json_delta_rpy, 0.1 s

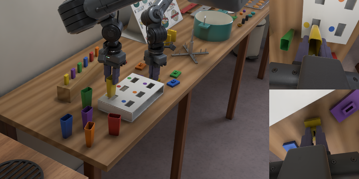R 292 -126 23, 0 0 -100, 94 -33 0, 12. L 342 154 136, 1 0 -100, -100 7 -1, 25. Base. Camera -379 1350 969, 39 -75 -53, -88 -48 4

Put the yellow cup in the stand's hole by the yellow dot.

{"right": {"grip": 0.00}, "left": {"position": {"x": -0.3, "y": -0.8, "z": -0.1}, "grip": 0.24}}
